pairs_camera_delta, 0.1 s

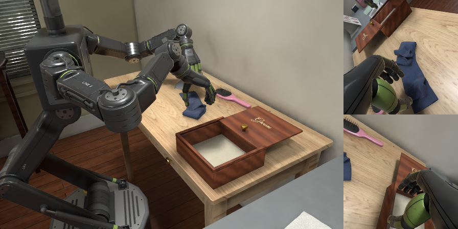R 93 -49 1022, 5 86 51, 96 -19 23, 60, tips 15 9 125, 21 84 125, 4 84 126, -13 85 122, -27 87 109. L 79 -179 1373, 5 86 51, -24 -48 84, 45, tips 15 -17 124, 21 -77 125, 4 -77 125, -13 -77 122, -28 -79 109. Base. Camera 647, -6 -86 -51

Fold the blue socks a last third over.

R: position x=+0 y=+0 z=+0 grip=-1 thumb thumb_x=+0 thumb_y=+0 thumb_z=+0 index index_x=+0 index_y=+0 index_z=+0 middle middle_x=+0 middle_y=+0 middle_z=+0 ring ring_x=+0 ring_y=+0 ring_z=+0 little little_x=+0 little_y=+0 little_z=+0 | L: position x=+0 y=+2 z=+1 grip=+2 thumb thumb_x=+0 thumb_y=+2 thumb_z=+0 index index_x=+0 index_y=-2 index_z=+0 middle middle_x=+0 middle_y=-2 middle_z=+0 ring ring_x=+0 ring_y=-2 ring_z=+0 little little_x=+0 little_y=-2 little_z=+0 | base forward=+0 left=+0 turn_left=+0.0
